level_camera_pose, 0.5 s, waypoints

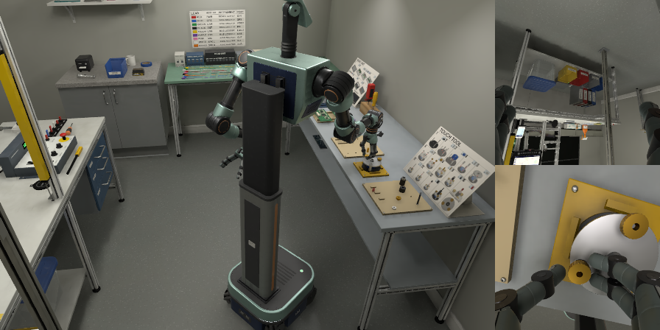R 667 1036 1719, 0 100 0, 43 0 -90, 24, tips 0 -21 145, 12 20 146, -12 20 147. L -103 1083 1639, -60 65 -47, 62 0 -79, 126, tips 0 75 145, 12 -74 147, -12 -74 147. Base. Camera 1964, 0 54 84, 100 1 0
R667759680500600500543500410024t500500500i500500500m500500500 L474771660440565453562500421126t500500500i500500500m500500500 B500500500

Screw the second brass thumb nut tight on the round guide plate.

R666759679501600500600499503024i500501500
